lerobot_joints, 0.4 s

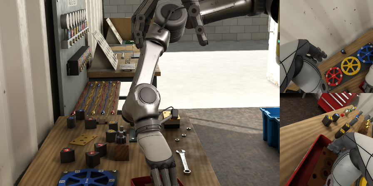R joints 87 3 -120 61 -17 26 99, 509 242 882, 0 0 -100, -26 97 0, 92, tips 10 -3 134, 25 106 135, 6 104 136, -11 107 131. L joints 86 102 -67 122 -92 68 -135, 499 343 1265, 0 0 -100, -100 0 0, 104, tips 9 10 133, 25 -112 135, 6 -113 135, -11 -113 131. Torso joints 831. Base. Camera 571 1071 1349, -1 -97 -25, -100 2 -2
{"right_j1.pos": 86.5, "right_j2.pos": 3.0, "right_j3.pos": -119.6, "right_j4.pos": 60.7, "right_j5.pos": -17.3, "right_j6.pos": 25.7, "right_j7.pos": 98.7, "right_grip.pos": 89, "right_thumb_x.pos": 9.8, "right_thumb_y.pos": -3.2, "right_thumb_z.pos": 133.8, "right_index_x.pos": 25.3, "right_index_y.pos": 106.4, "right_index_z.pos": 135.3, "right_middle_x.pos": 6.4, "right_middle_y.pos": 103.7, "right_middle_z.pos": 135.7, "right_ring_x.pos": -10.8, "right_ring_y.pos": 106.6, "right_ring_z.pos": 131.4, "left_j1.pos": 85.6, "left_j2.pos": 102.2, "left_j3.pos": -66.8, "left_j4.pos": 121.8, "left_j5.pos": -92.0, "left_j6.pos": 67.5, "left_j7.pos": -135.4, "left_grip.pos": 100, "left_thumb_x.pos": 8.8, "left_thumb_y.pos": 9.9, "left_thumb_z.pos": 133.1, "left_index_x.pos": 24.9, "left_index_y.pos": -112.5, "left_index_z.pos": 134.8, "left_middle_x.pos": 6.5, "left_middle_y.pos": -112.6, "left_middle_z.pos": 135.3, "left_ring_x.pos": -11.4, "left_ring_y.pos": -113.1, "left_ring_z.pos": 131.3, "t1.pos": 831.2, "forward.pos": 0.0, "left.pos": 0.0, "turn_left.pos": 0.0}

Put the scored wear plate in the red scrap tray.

{"right_j1.pos": 85.2, "right_j2.pos": 2.3, "right_j3.pos": -119.8, "right_j4.pos": 59.3, "right_j5.pos": -17.3, "right_j6.pos": 25.7, "right_j7.pos": 97.9, "right_grip.pos": 74, "right_thumb_x.pos": 8.3, "right_thumb_y.pos": 26.8, "right_thumb_z.pos": 134.1, "right_index_x.pos": 24.0, "right_index_y.pos": 89.0, "right_index_z.pos": 137.4, "right_middle_x.pos": 5.9, "right_middle_y.pos": 100.7, "right_middle_z.pos": 135.7, "right_ring_x.pos": -9.8, "right_ring_y.pos": 101.6, "right_ring_z.pos": 132.4, "left_j1.pos": 85.6, "left_j2.pos": 102.2, "left_j3.pos": -66.8, "left_j4.pos": 121.8, "left_j5.pos": -92.0, "left_j6.pos": 67.5, "left_j7.pos": -135.4, "left_grip.pos": 100, "left_thumb_x.pos": 8.8, "left_thumb_y.pos": 9.9, "left_thumb_z.pos": 133.1, "left_index_x.pos": 24.9, "left_index_y.pos": -112.5, "left_index_z.pos": 134.8, "left_middle_x.pos": 6.5, "left_middle_y.pos": -112.6, "left_middle_z.pos": 135.3, "left_ring_x.pos": -11.4, "left_ring_y.pos": -113.1, "left_ring_z.pos": 131.3, "t1.pos": 831.3, "forward.pos": 0.0, "left.pos": 0.1, "turn_left.pos": 0.0}
